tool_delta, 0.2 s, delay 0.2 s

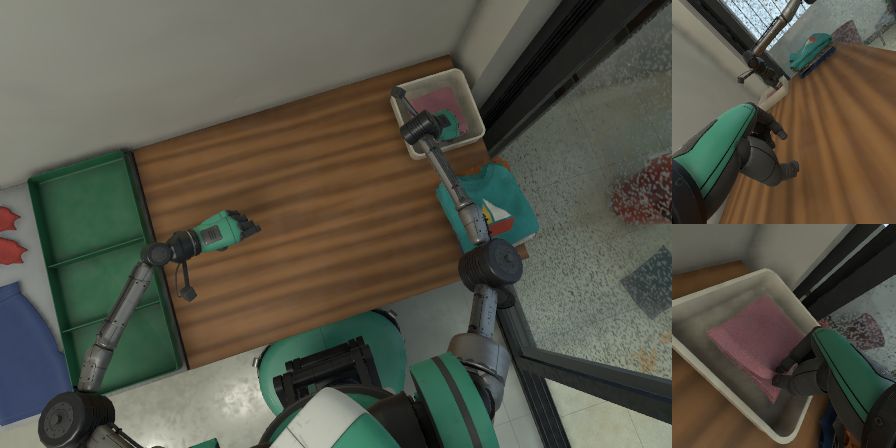R 253 1130 429, -4 100 -4, 84 5 54, 0, tips 15 36 126, 16 53 126, 7 44 65, -10 42 57, -22 41 52. L -207 1070 155, 35 91 21, -85 41 -34, 21, tips 15 -21 125, 15 -72 125, 6 -43 75, -10 -40 66, -22 -39 60. Base. Camera 1164, 0 99 17, 100 0 0

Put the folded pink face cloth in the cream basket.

R499499493511503501501t500514496i502489497m500500500r500500500l501500500 L500500500500500500501t500501500i500500500m500500500l501500500 B500500500
